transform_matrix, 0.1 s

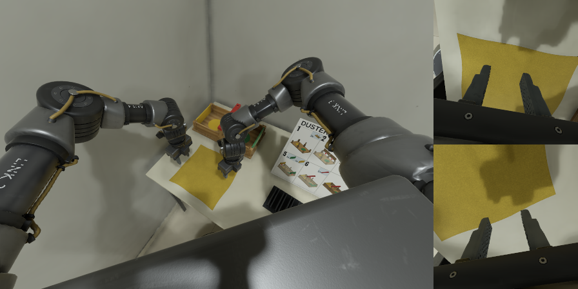R 414 -166 73, 0 0 -100, 48 -88 0, 44. L 530 27 101, -1 1 -100, 61 -79 -1, 44. Head -16 55. Camera 120 -20 753, 55 -16 -82, -28 -96 0
right matrix: 0.877 0.480 -0.001 0.414 0.480 -0.877 0.000 -0.166 -0.001 -0.001 -1.000 0.073; gripper: 0.044
left matrix: 0.791 0.612 -0.006 0.530 0.612 -0.791 0.006 0.027 -0.001 -0.009 -1.000 0.101; gripper: 0.044
head: -0.280 0.958

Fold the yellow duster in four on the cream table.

right matrix: 0.805 0.593 -0.002 0.393 0.593 -0.805 -0.001 -0.147 -0.002 -0.001 -1.000 0.051
left matrix: 0.766 0.642 0.002 0.548 0.642 -0.766 0.005 0.013 0.005 -0.002 -1.000 0.059
